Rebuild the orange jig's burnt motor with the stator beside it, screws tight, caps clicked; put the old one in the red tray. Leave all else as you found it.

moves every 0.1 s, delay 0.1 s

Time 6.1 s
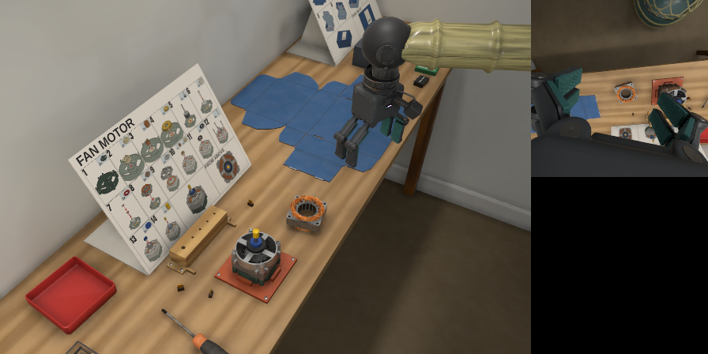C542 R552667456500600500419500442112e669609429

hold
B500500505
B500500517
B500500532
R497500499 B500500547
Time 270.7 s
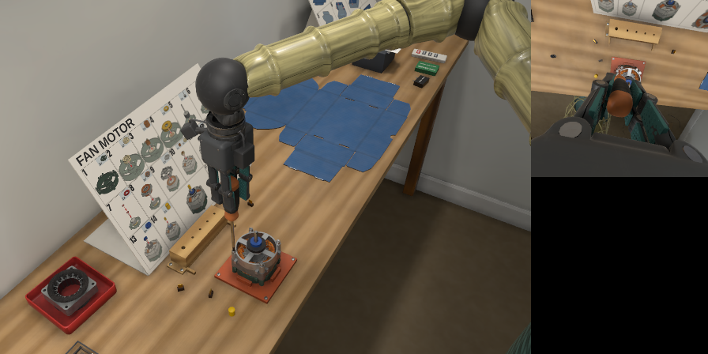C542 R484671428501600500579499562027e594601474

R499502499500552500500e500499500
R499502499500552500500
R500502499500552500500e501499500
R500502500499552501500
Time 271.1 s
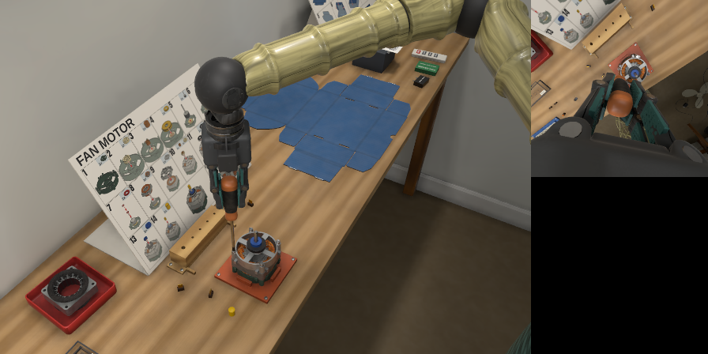C542 R484671428501600500599499489027e594600474

R500502500499553501500e502499500
R500502500500553500500
R500502500500552500500e501499500
R500502500500552500500
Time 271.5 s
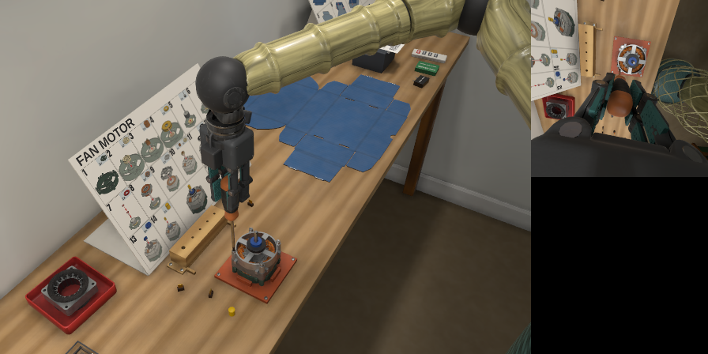C542 R484671428501600500562499422027e594598473

R500502500500553500500e501499500
R500502500500553500500
R500502500500552500500e502497500
R501502499500553500500
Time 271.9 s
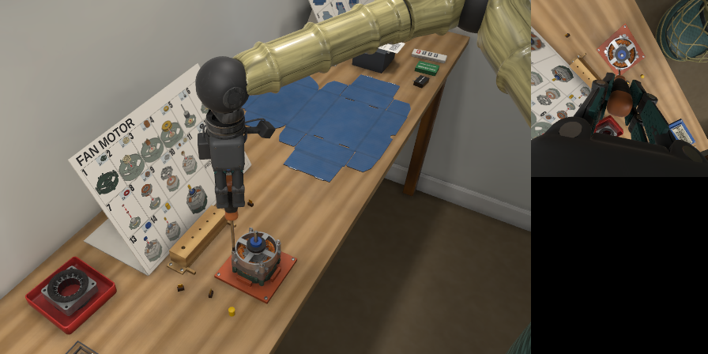C542 R484671428501600500489500401027e594597473

R501502499499553501500e503498500
R501502500499553500500
R500502500499551500500e501499500
R500502499499551500500
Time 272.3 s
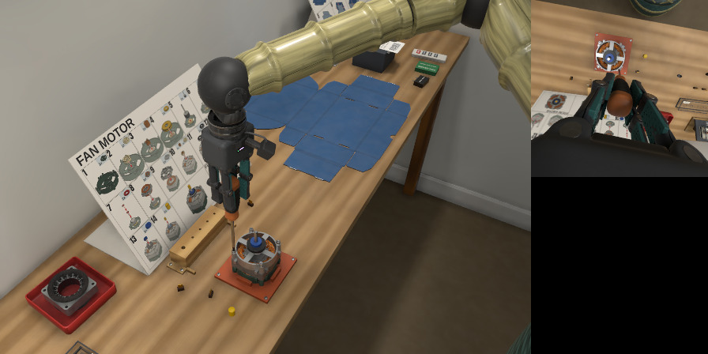C542 R484671429500600500423500436027e594595473

R500502499499550500500e501499500
R500502499499535500500
R500502500499516500500
hold
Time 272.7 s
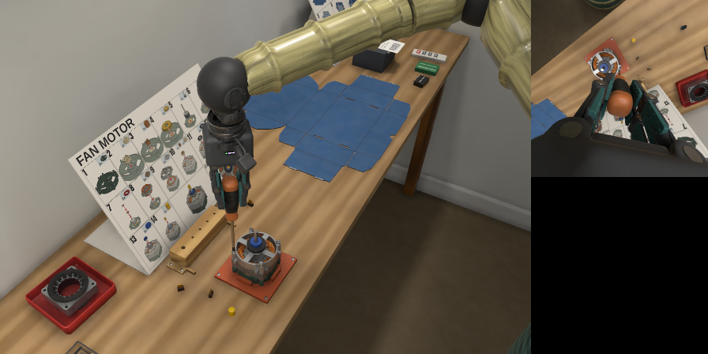C542 R484671428500600500401500487027e594594473

hold
R500502499500496500500
R500500499500490500500
R500496500500491500500
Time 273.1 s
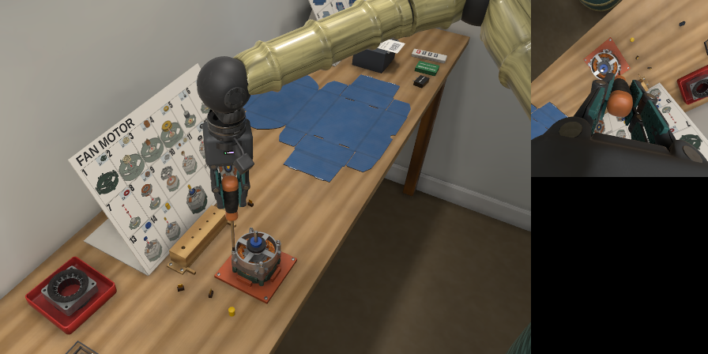C542 R484671428500600500401500484027e594594473

R500491500500495500500
R500489499500493500500
R500492499500487500500e502502501
R501495498500476500500e502503501
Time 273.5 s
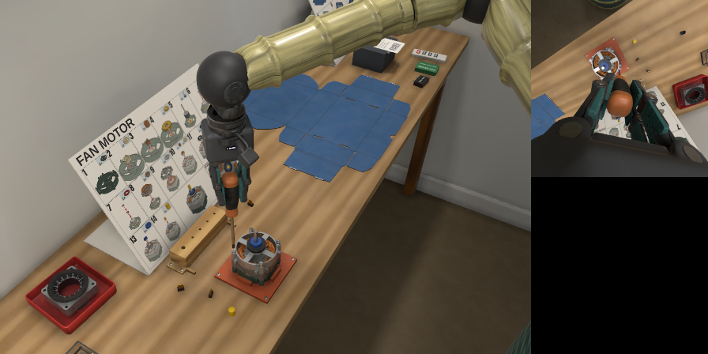C542 R484668428500600500404500472027e595593473

R503497498500466500500e503503501
R505498497500458500500
R507499496500452500500e506505502
R507499495501450500500e505506502
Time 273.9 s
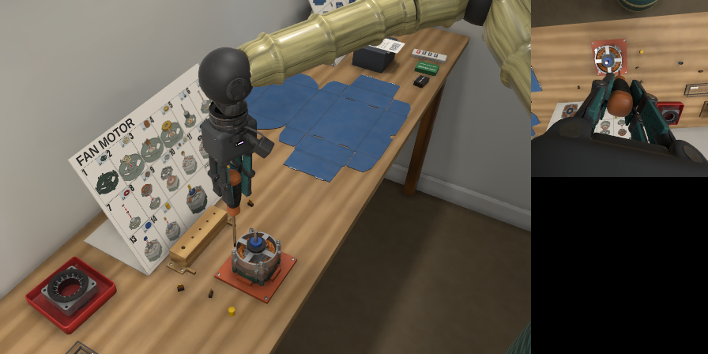C542 R486667428500600500433500426027e597595473

R507499495501449500500e503505501
R506499495500448500500e504504501
R506499495500448500500e504504501
R507500495500449500500e504504501
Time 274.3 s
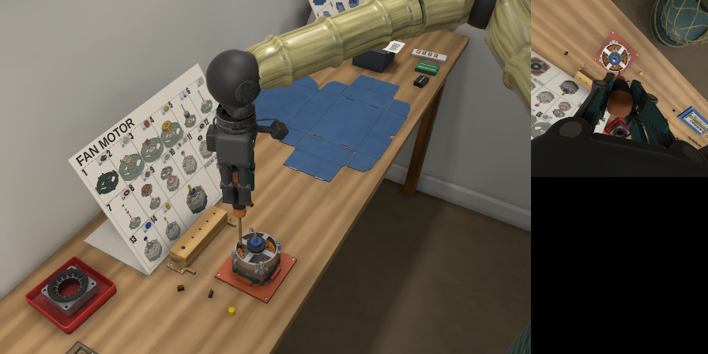C542 R489666426500600500504500400027e599597474

R507500495500449499500e503504501
R506500496500449499500e503504501
R506499495500448500500e504504501
R506499495500449500500e504503501
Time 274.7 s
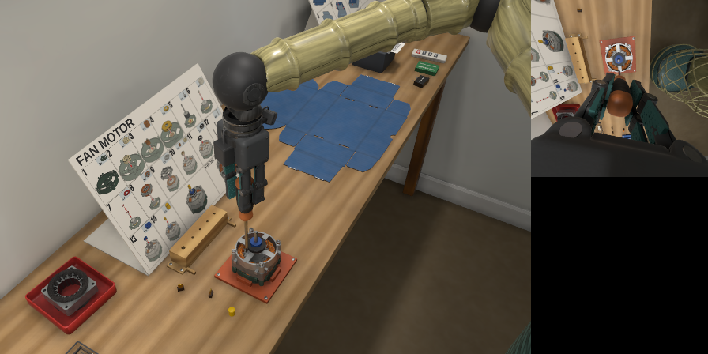C542 R492667424501600500573499432027e600598474

R507499495500448500500e504504501
R507499495500448500500e505504501
R506500496500448500500e505503501
R506500496500448500500e504504501
